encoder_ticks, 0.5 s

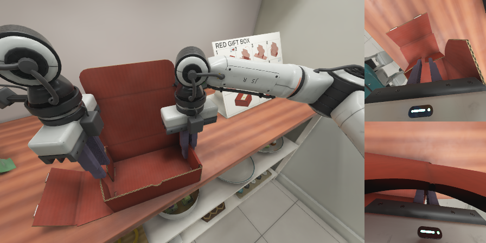R joints 91 34 -81 107 -87 99 -111, 420 -119 34, 1 0 -100, 8 -100 0, 8. L joints 135 26 -124 111 -56 68 -34, 402 107 80, 4 -1 -100, 98 -18 4, 24. Torso joints 256. Base. Camera 149 -24 395, 74 -21 -64, -28 -96 0
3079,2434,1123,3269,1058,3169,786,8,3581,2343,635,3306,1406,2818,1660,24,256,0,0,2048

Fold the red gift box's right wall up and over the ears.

3071,2434,1117,3264,1053,3164,780,0,3557,2334,628,3294,1414,2823,1645,24,254,0,0,2048
